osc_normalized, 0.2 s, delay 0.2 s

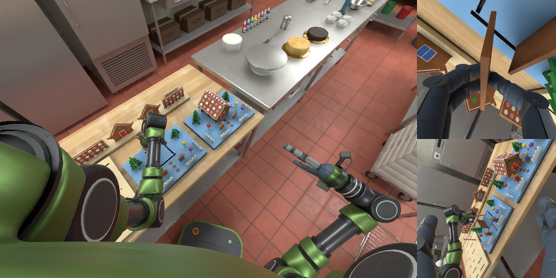R 417 -192 1247, 57 74 -36, 22 -56 -80, 126, tips 0 -75 146, 12 74 147, -12 74 147. L 465 451 977, 32 48 -82, -94 4 -34, 1, tips 0 9 145, 12 -10 146, -12 -10 146. Base. Camera 98 18 1773, 50 13 -86, 26 -97 0

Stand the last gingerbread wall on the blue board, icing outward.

[0.000, 0.000, 0.000, 0.000, 0.000, 0.000, -1.00, 0.000, 0.000, 0.000, 0.000, 0.000, 0.000, 0.000, 0.000, 0.000, 0.063, -0.145, -0.063, -0.005, 0.118, -0.230, 1.00, 0.000, 0.000, 0.000, 0.000, 0.000, 0.000, 0.000, 0.000, 0.000, 0.000, 0.000, 0.000]
